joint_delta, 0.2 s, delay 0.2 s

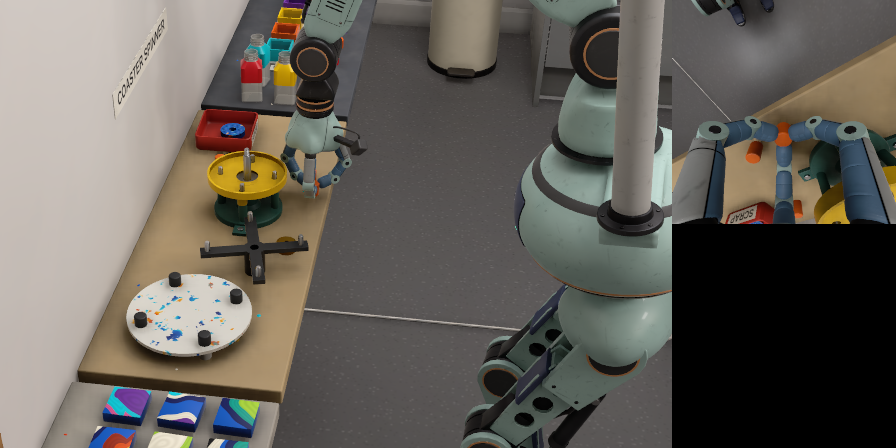R joints -7 37 117 -2 18 -31, 413 52 818, 1 1 -100, 78 63 1, 13, tips 0 -16 132, 13 7 132, -12 7 132. Torso joints 291. Base. Camera -41 1542 1840, 22 -79 -57, -96 -28 2

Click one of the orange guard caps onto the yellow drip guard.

R475423474496607508487t500510493i483491487m516490487 B500500500
